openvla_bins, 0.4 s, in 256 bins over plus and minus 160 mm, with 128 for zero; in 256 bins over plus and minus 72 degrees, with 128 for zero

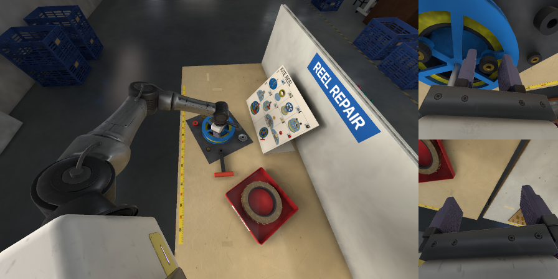R 398 352 236, 0 49 87, 61 69 -39, 94. L 54 -41 797, 0 50 87, -49 75 -43, 37. Head 52 60. Camera 740, 0 -49 -87

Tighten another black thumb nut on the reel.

128 128 128 128 128 128 255 128 128 128 128 128 128 0 128 128
